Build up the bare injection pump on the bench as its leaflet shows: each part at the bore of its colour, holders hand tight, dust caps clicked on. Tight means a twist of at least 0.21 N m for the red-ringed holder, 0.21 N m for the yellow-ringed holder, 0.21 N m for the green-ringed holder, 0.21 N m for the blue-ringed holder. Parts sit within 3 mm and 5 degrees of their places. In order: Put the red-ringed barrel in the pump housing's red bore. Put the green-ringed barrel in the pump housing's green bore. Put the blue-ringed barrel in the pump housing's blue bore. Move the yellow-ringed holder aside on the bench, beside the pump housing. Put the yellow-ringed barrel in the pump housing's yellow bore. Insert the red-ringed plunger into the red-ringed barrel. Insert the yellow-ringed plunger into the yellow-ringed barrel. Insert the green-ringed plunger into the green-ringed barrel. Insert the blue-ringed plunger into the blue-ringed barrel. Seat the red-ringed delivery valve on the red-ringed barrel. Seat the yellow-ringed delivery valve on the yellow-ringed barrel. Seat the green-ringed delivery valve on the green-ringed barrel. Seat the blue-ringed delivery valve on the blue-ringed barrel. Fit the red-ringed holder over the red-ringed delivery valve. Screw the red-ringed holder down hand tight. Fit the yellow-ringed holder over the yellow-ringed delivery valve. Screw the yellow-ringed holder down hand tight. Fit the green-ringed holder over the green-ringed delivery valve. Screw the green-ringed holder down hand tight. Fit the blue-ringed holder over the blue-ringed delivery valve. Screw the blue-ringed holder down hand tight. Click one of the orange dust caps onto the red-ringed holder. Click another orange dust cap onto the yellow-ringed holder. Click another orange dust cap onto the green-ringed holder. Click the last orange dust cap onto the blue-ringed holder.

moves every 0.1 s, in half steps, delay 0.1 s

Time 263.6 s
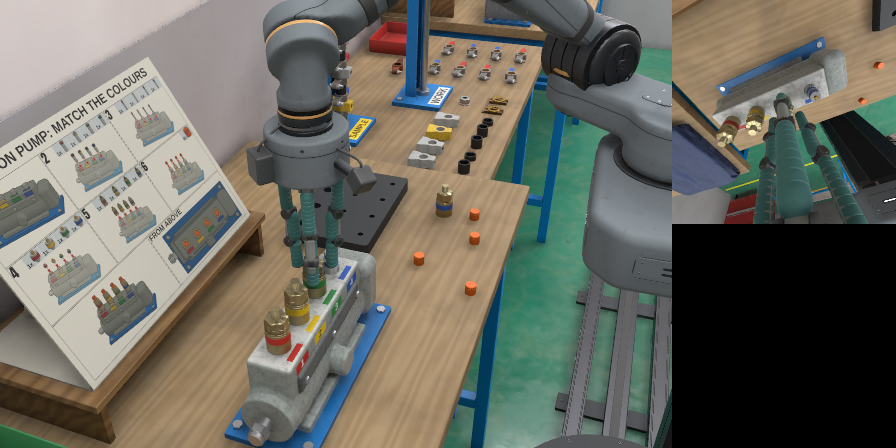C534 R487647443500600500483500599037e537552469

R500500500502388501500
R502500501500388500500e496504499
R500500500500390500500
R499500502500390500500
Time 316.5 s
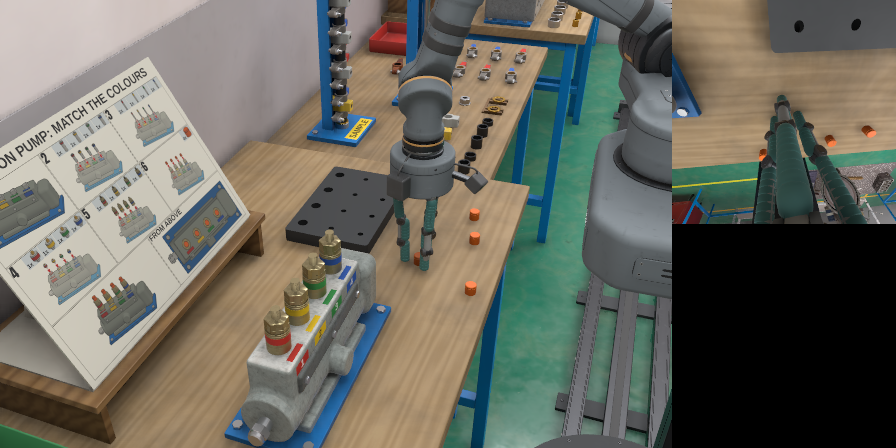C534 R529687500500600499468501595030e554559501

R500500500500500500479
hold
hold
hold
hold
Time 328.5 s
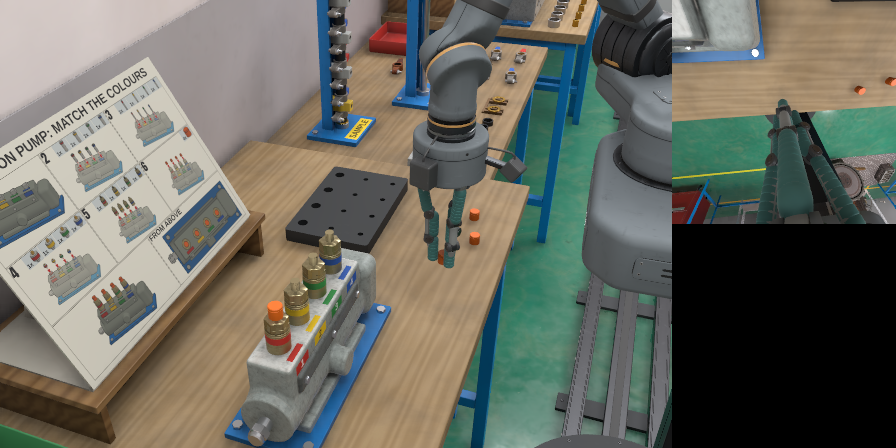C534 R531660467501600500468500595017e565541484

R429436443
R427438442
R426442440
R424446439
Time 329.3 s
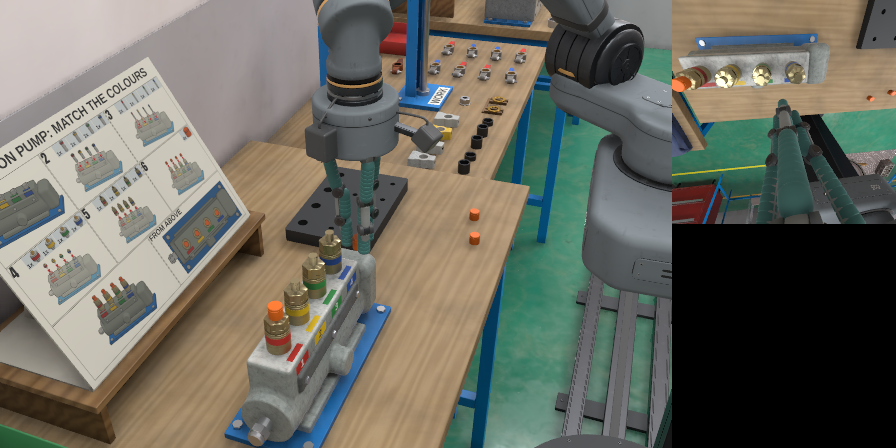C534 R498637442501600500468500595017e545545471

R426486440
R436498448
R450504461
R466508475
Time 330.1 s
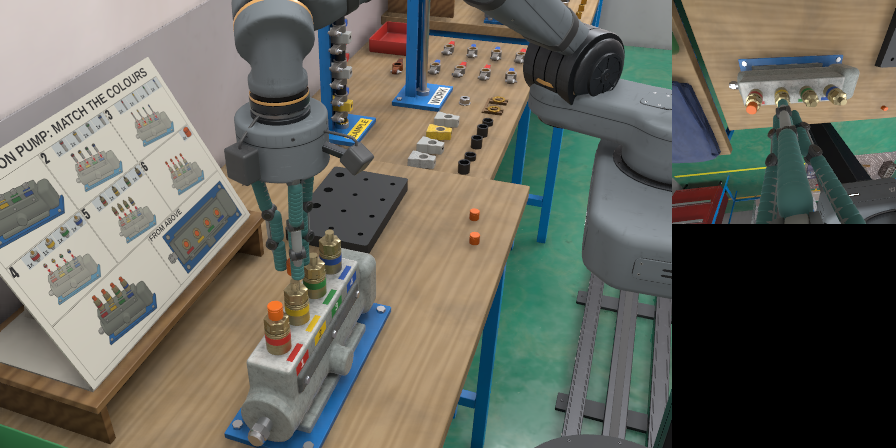C534 R482636430500600500468500595017e532552460

hold
R500508500
R500516500
R500518500
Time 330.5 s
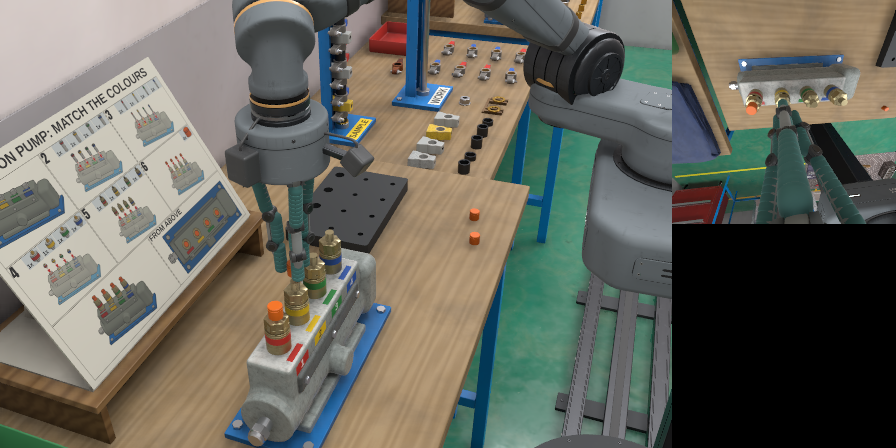C534 R482637430501600500468500595017e532552460

R500516500
R500516500
R500518500
R500518500
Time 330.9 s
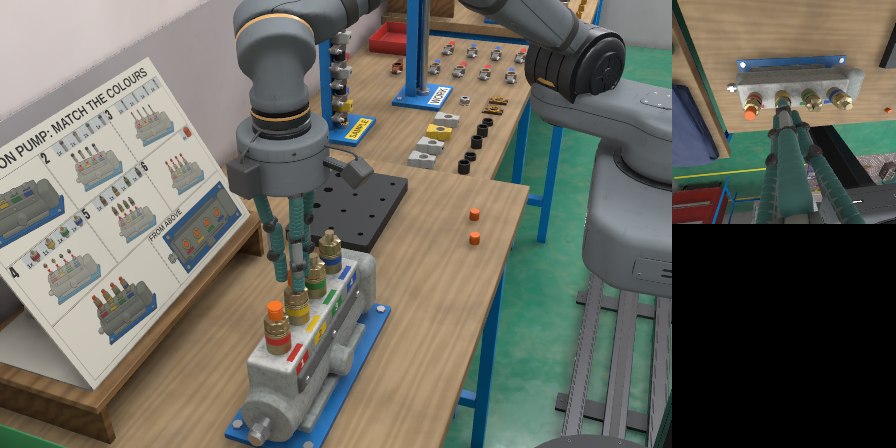C534 R482642430501600500468500595017e531554459

R500516500
hold
hold
R500504500500500500500
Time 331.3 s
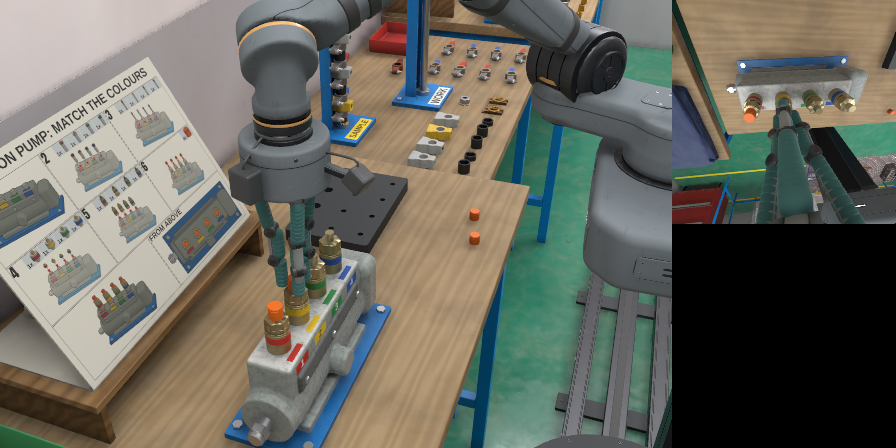C534 R482642430500600500468500595017e531554459

R500498500
hold
hold
hold
hold
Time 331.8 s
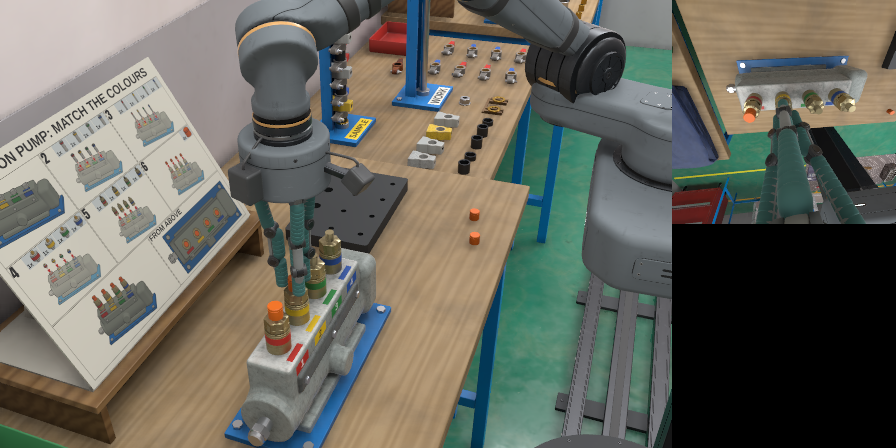C534 R482642430500600500468500595017e531554459

R500496500500500500514
R500496500500500500511
hold
hold
hold
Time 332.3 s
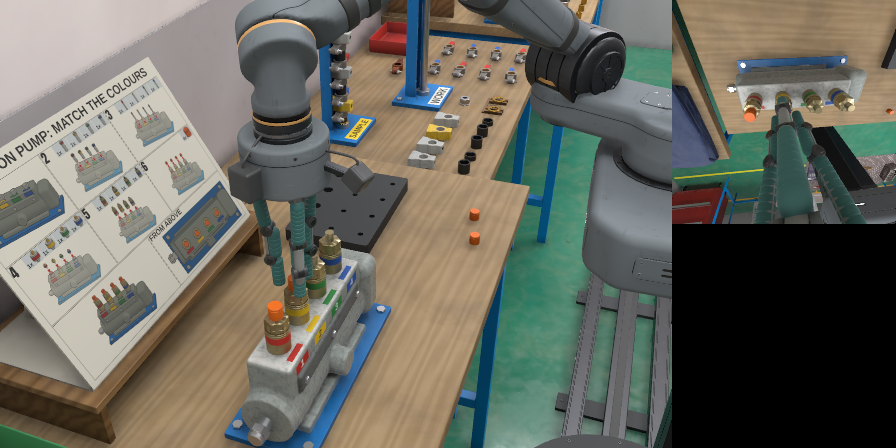C534 R482642430500600500468500595028e531554459

hold
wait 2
R502476505
R509454512500500500503
R528454535500500500503
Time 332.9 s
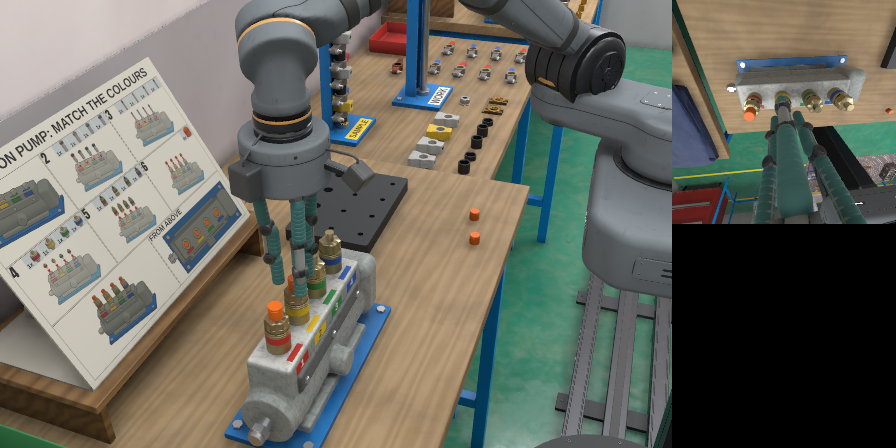C534 R482640430500600500468500595028e532553460

R551470560
R564488578
R571502582
R572514585
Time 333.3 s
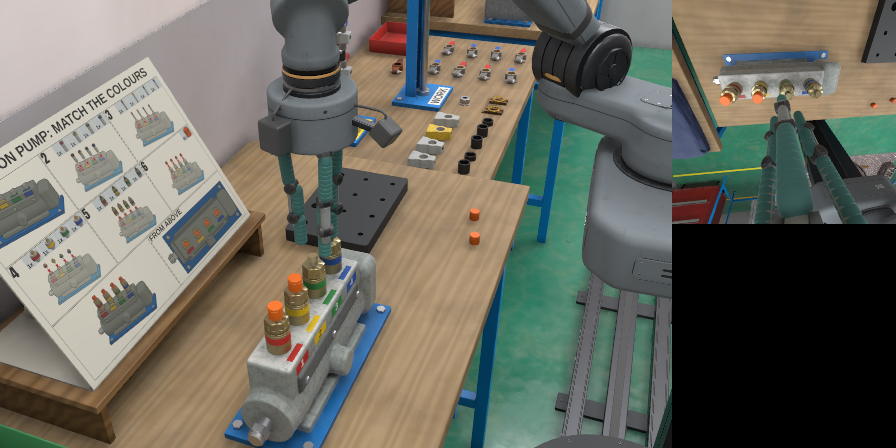C534 R492633441499600500468500595031e542545469

R570518584
R570522584
R569526582e559488549
R569530582e558490546
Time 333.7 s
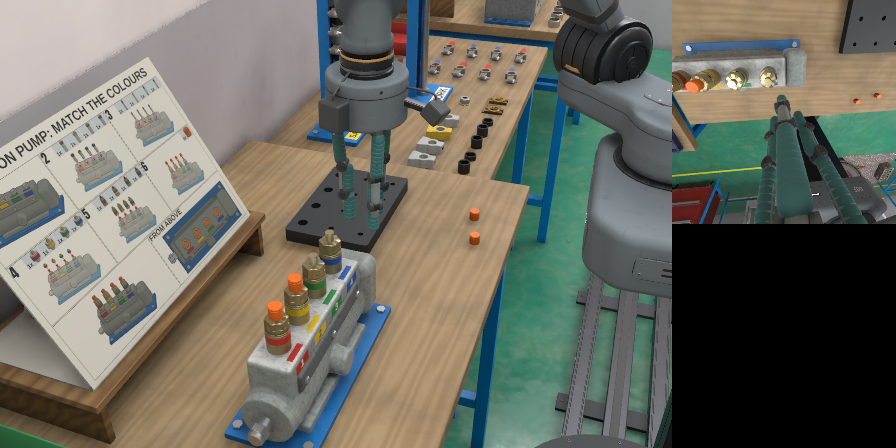C534 R507637459499600500468500595031e557538482

R571532582e553488542
R567532581e552490540
R567534581
R567538581
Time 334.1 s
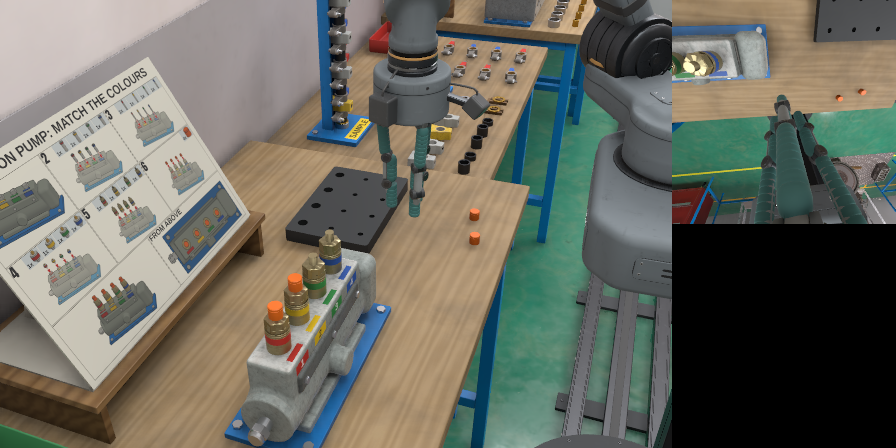C534 R522644476499600500468500595031e570536492

R565540580
R566542578
R564544578
R562548575
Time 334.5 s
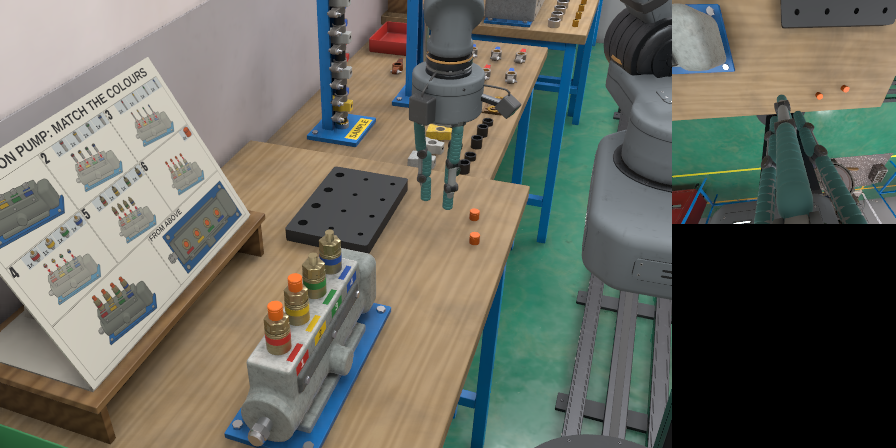C534 R537652494500600500468500595031e578535499

R559550572
R550548562
R541544551
R530536536
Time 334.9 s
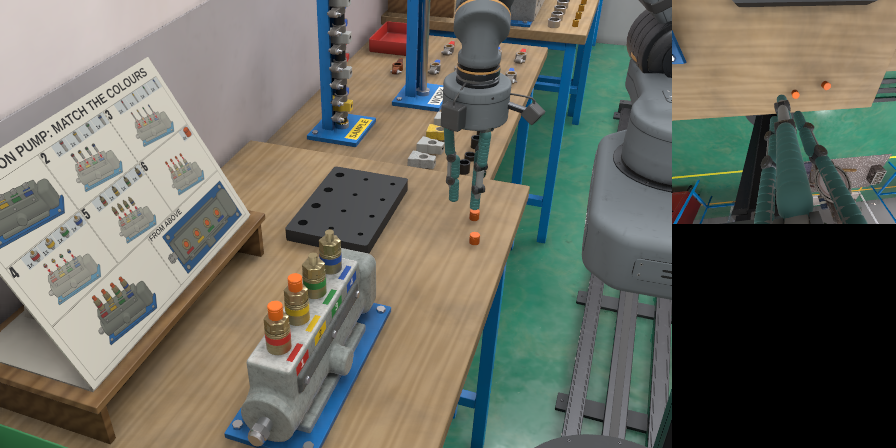C534 R551664510500600500468500595031e579539507

R517528523e495516513
R509516512e498512506
Re504504499
hold
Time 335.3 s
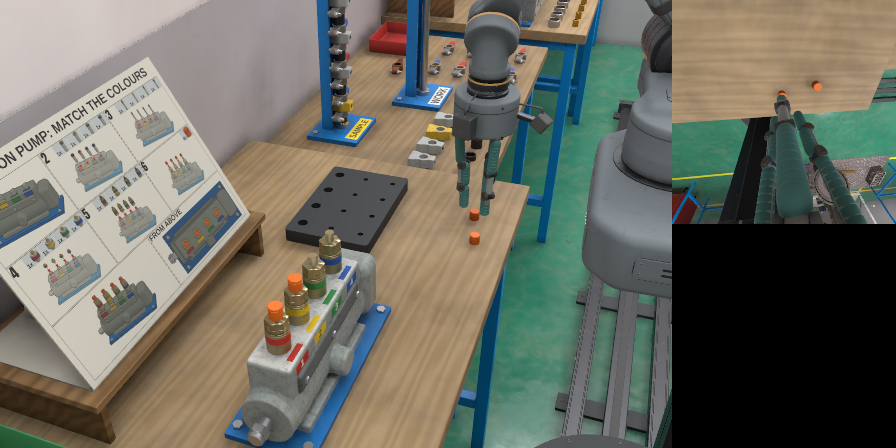C534 R555670514500600500468500595031e579541509

hold
R500524500
R500548500
R500560500
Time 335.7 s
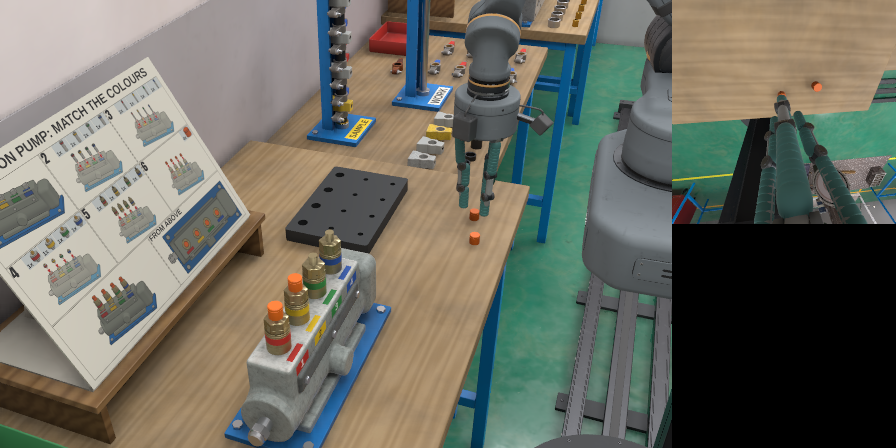C534 R555671514500600500468500595031e578543509

R500558500
R500550500
R500536500
R500522500
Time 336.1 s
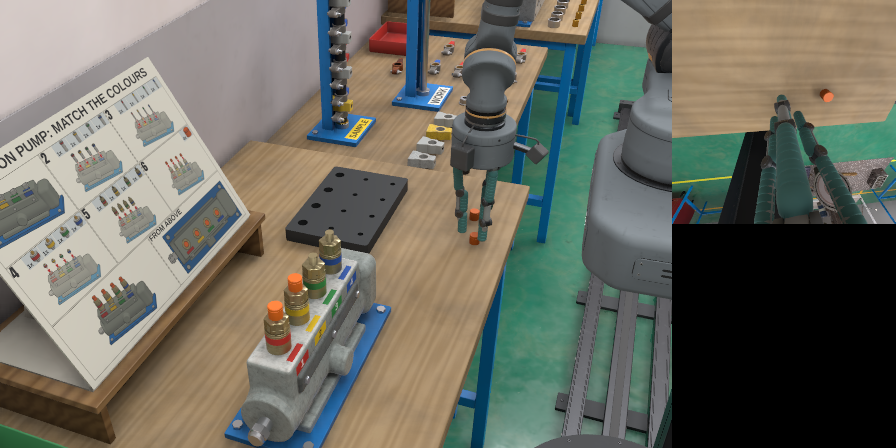C534 R555684514501600500468500595031e569552511

R500510500
R500504500
hold
hold
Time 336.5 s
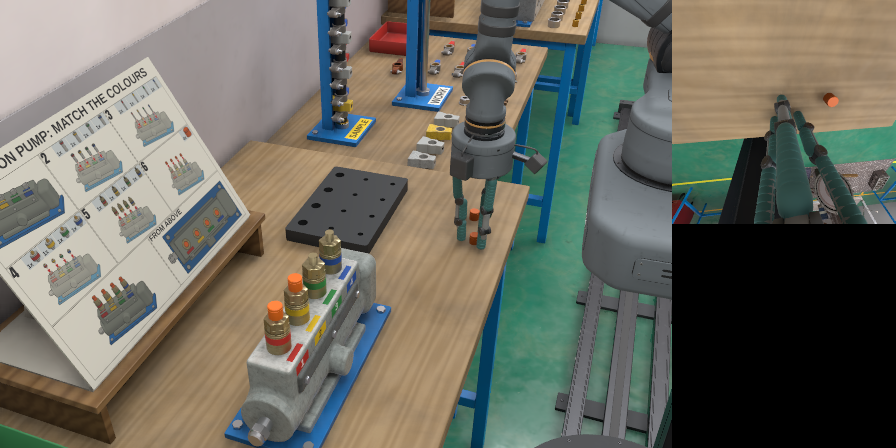C534 R555687514500600500468500595031e567555511

R500500500500500500479
hold
hold
hold
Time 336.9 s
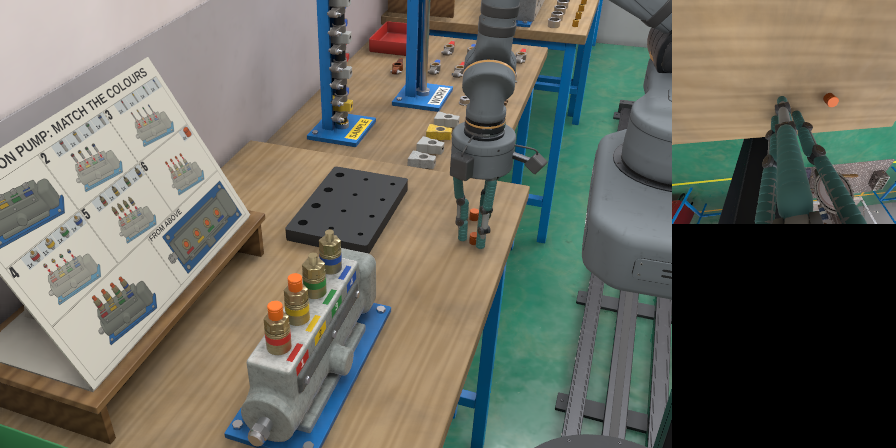C534 R555687514500600500468500595023e567555511

hold
hold
hold
R500500500500500500492
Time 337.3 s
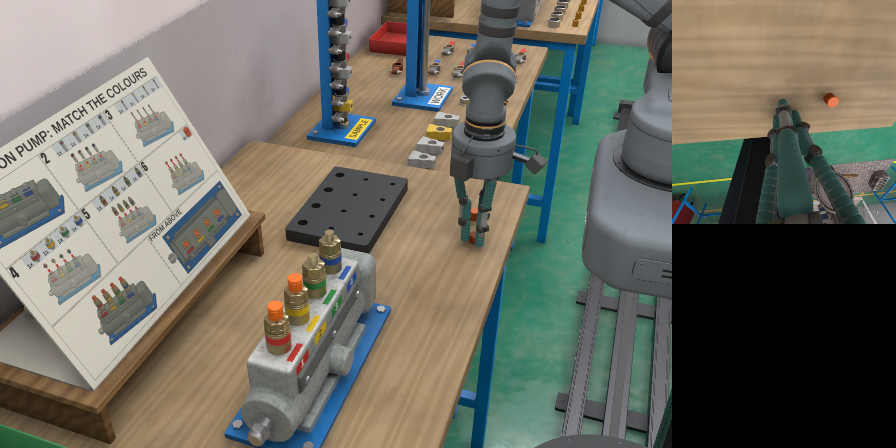C534 R555687514500600500468500595017e567555511

hold
hold
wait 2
R496470494
R490438486
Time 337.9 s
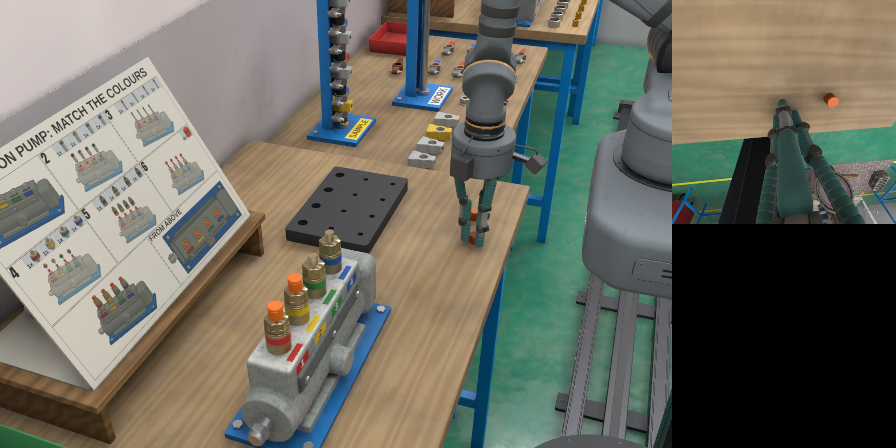C534 R555687514500600500468500595017e567555511

R475420470
R461418454
R448422443
R442426437
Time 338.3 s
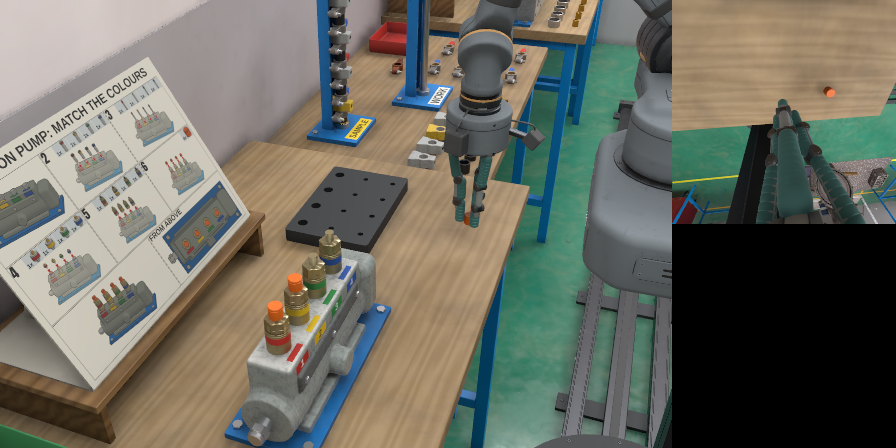C534 R548669507500600500468499595017e574541504

R441432432
R438436429
R434440428
R432444427
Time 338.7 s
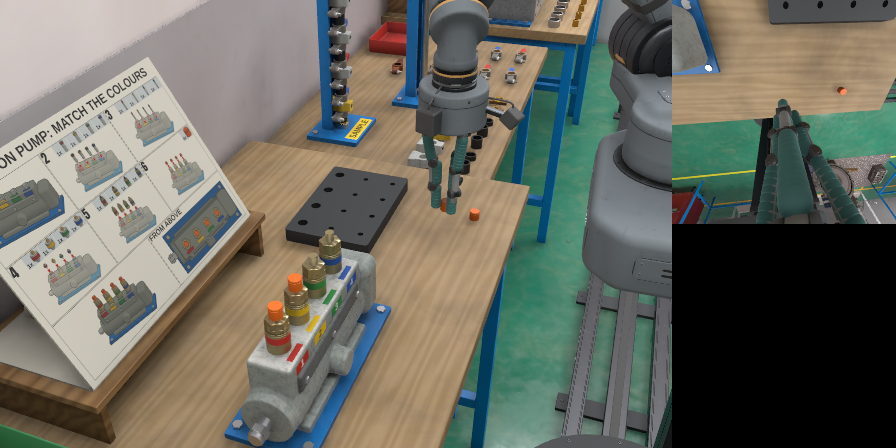C534 R535655493500600500468500595017e573536497

R431448425
R431452425e465506468
R430456422e457510466
R429458420e452512462
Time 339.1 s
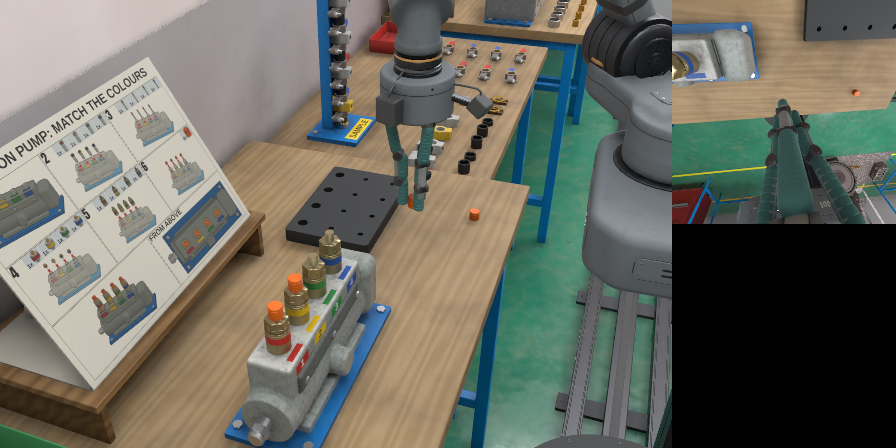C534 R520644477501600500468500595017e565537490

R425464418e447518458
R425470418e438520455
R425476418
R425484418
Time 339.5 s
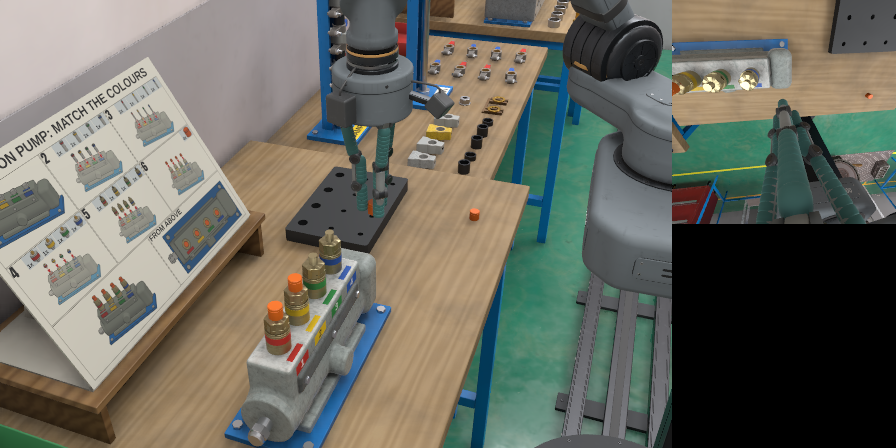C534 R504636460501600500468500595017e552541481

R433494425
R442502437
R457506453
R471508468
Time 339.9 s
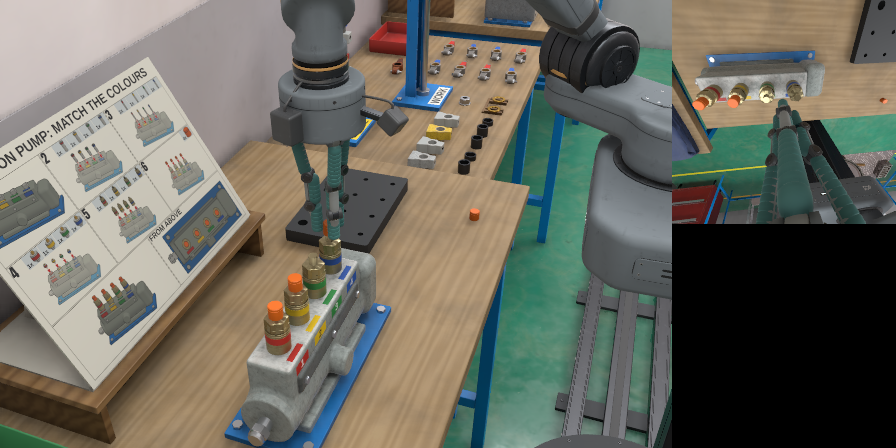C534 R492635447501600501468500595017e542545472

R484506484
hold
hold
hold
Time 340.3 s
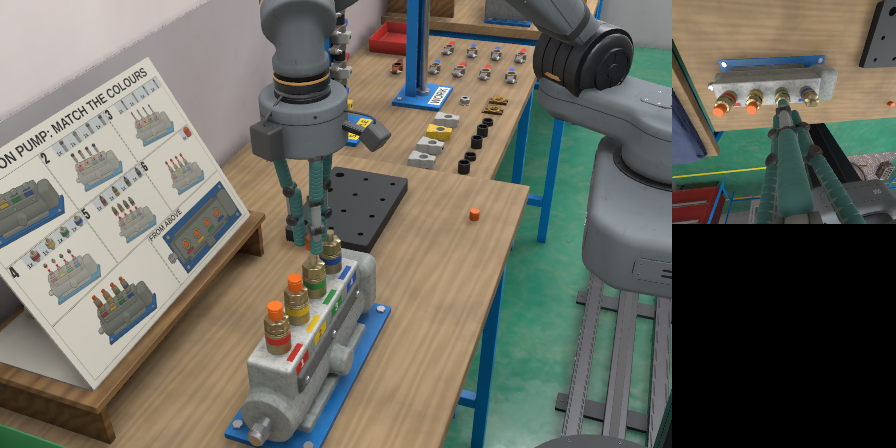C534 R487636443500600500468500595017e538547469

R500508500
R498514499
R500516500
R500516500
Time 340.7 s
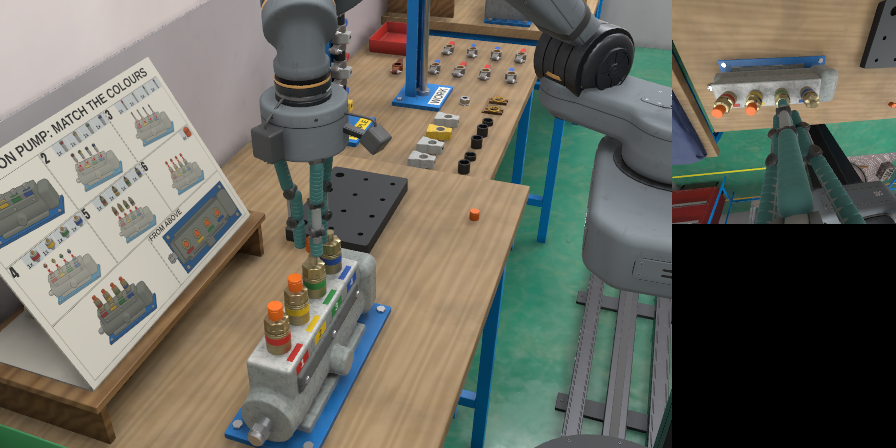C534 R487638443500600500468500595017e538548469

R500518500
R500518500
R500518500
R500516500
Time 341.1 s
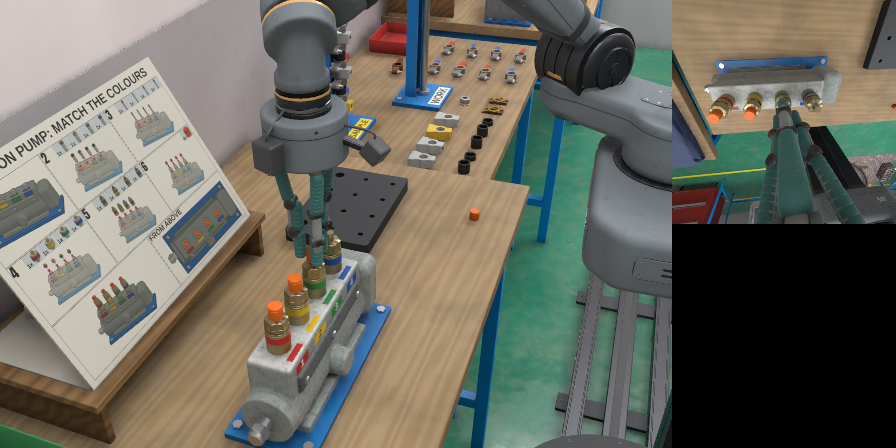C534 R487642442500600500468500595017e537550469

hold
hold
R500504500
R500498500
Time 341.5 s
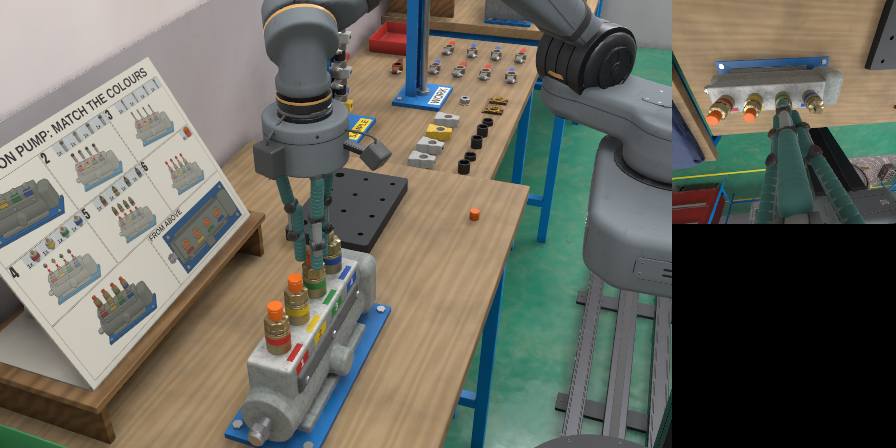C534 R487642442500600500468500595017e537550469

hold
hold
hold
hold
R500496500500500500515
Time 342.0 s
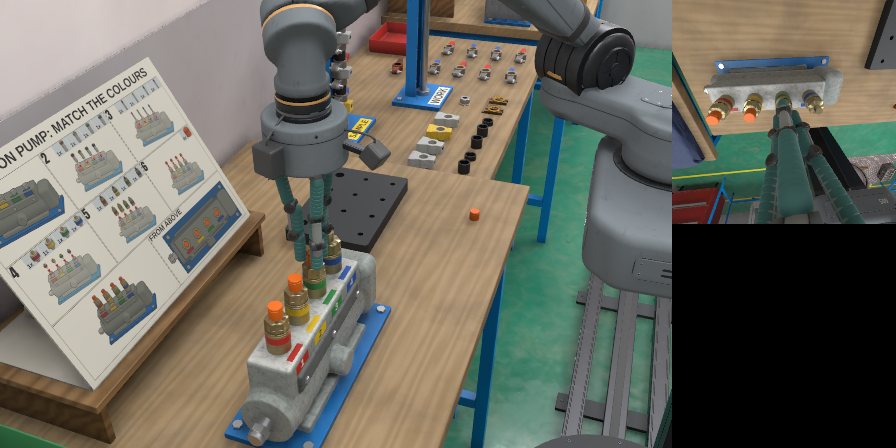C534 R487642442500600500468500595017e537550469

R500496500500500500511
hold
R501500503
hold
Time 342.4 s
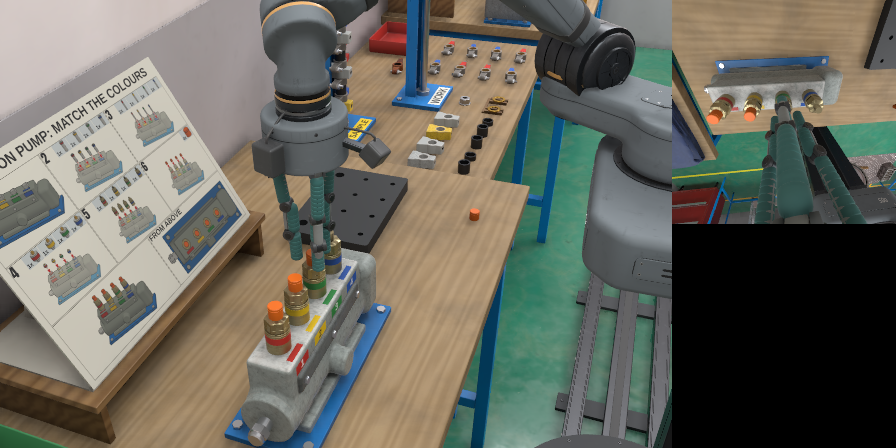C534 R487642442500600500468500595028e537550469

hold
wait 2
R501476503
R509454512500500500503
R527458537
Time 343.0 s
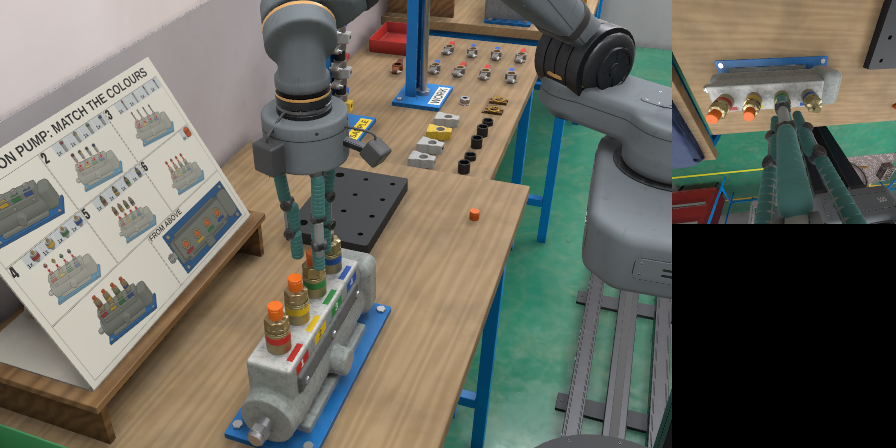C534 R488638443500600500468500595028e539547470

R548480564
R560500581
R565514585
R567524587
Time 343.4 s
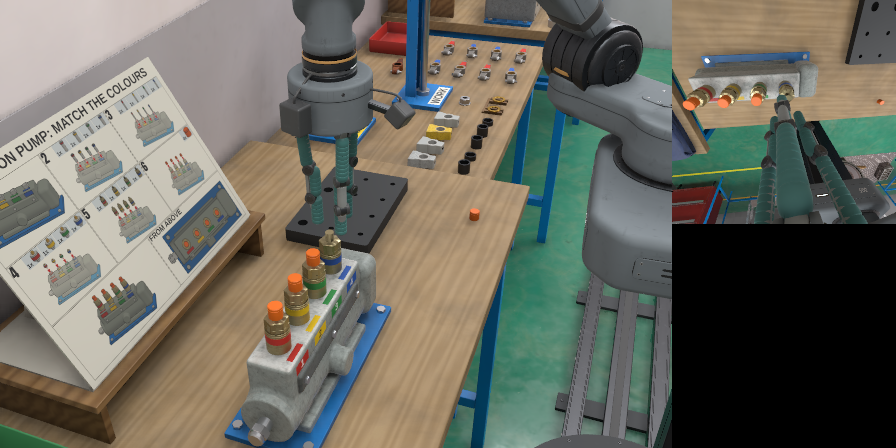C534 R498635457500600500468500595031e551540481

R565530587
R565532587
R565534585
R564534584e549496541
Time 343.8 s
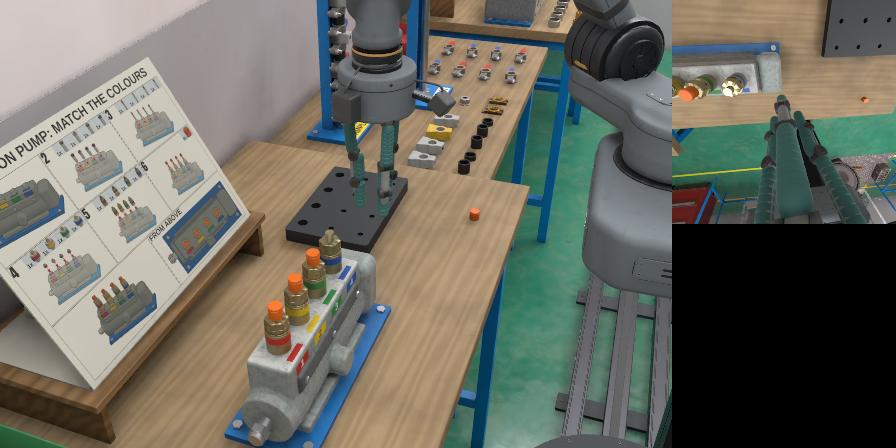C534 R511641473500600500468500595031e561538489

R564536584e550502539
R564538584
R562540583
R560538583500500500500
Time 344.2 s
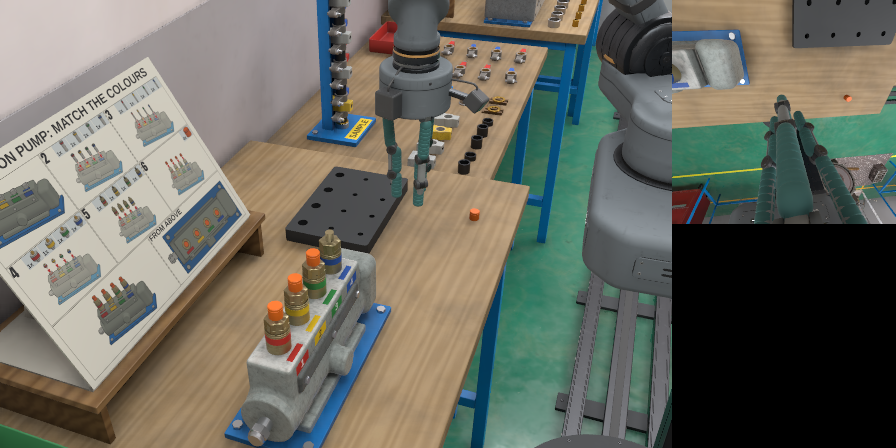C534 R527650494500600500468500595031e573537499

R563538586
R564540584
R562540581
R560540581
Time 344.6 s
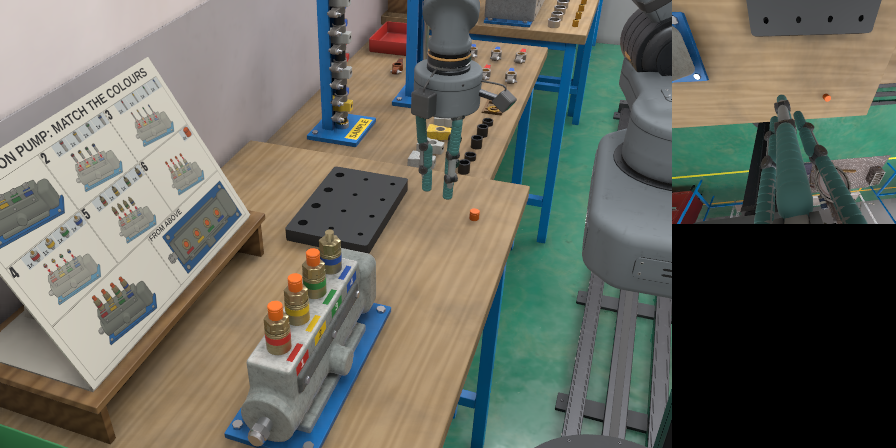C534 R541659511500600499468501595031e578538508

R559540580
R553534572
R544528560
R533520546
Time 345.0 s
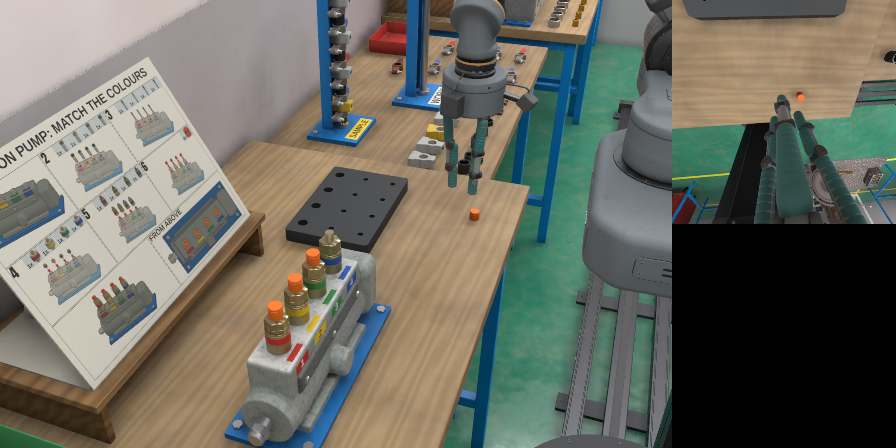C534 R552666526500600499468501595031e581541516

R523512531
R511506517
R502502505
hold
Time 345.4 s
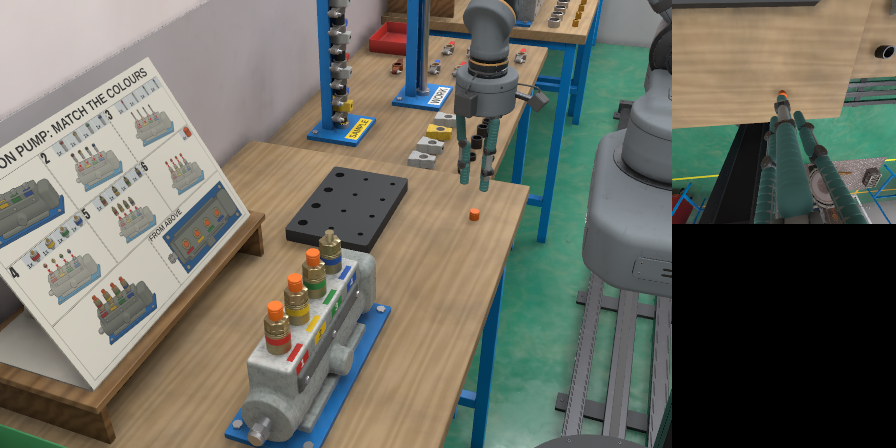C534 R558669533500600499468501595031e583543521

hold
R500524500e490518505
R500548500e474534512
R501560498e467544516
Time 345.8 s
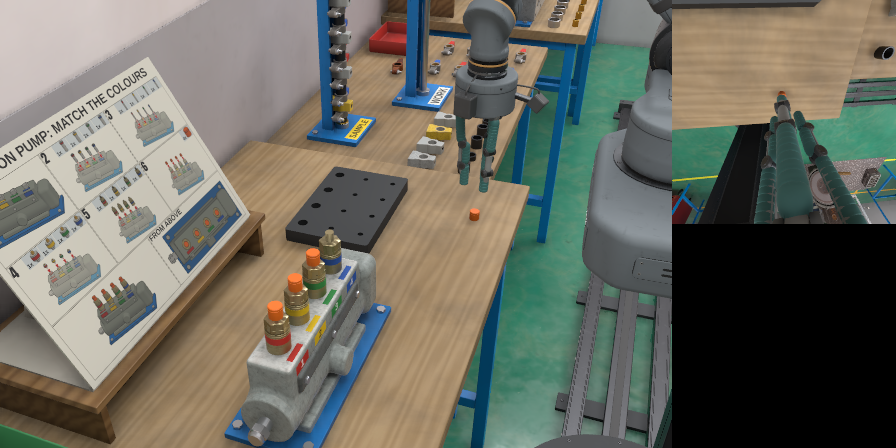C534 R558671533500600500468500595031e582544521

R500560500
R500550500
R500538500
R500522500
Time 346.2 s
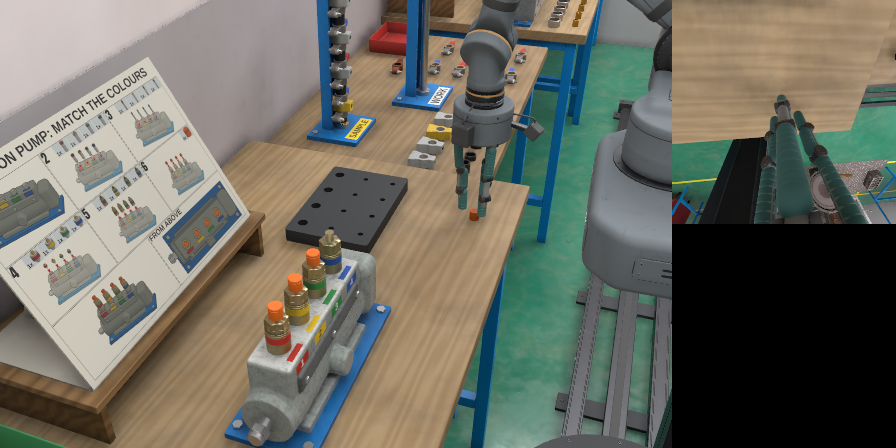C534 R558685533500600500468500595031e573555525

R500510500
R500504500
hold
hold
